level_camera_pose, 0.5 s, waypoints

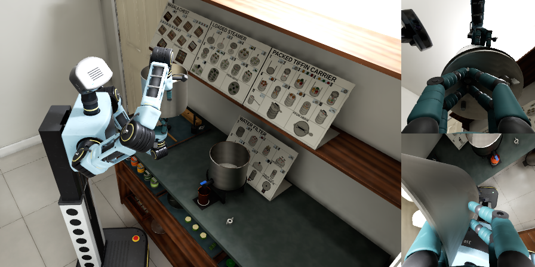R -116 709 1129, -1 96 29, 8 29 -95, 0, tips 18 -7 129, 19 7 131, -19 8 131, -19 -5 130. L -158 841 1183, 0 -100 1, 100 0 -6, 0, tips 18 7 131, 19 -8 131, -19 -8 130, -19 7 130. Base. Camera 1317, 3 62 78, 100 -5 0
R471677532499596529508529405000t500500500i500500500m500500500r500500500 L460710546500400501600500494000t500500500i500500500m500500500r500500500 B500500500

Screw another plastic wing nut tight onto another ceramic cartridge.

R471675532498594535507535406000t500526482i500459465m500460467r500539465 L460711546500400501576501565000t500486493i500523487m500522487r500479488
